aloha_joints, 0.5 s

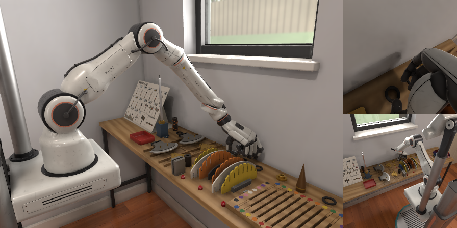R joints 0 50 88 -73 38 105, 767 -94 24, 9 5 -99, 49 -87 0, 28, tips 23 32 155, 23 101 157, 9 62 106, -14 57 94, -30 55 85. Torso joints 496. Base. Camera -50 -785 555, 51 81 -29, 84 -55 -4
[0.002, 0.875, 1.543, -1.275, 0.663, 1.836, 0.20, 0.023, 0.032, 0.155, 0.023, 0.101, 0.157, 0.009, 0.062, 0.106, -0.014, 0.057, 0.094, -0.030, 0.055, 0.085, 0.496, 0.000, 0.000, 0.000]

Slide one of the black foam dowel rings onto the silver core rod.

[-0.014, 0.925, 1.514, -1.300, 0.663, 1.879, 0.20, 0.024, 0.032, 0.155, 0.023, 0.101, 0.157, 0.009, 0.062, 0.106, -0.015, 0.057, 0.094, -0.030, 0.055, 0.084, 0.497, 0.000, 0.000, 0.000]
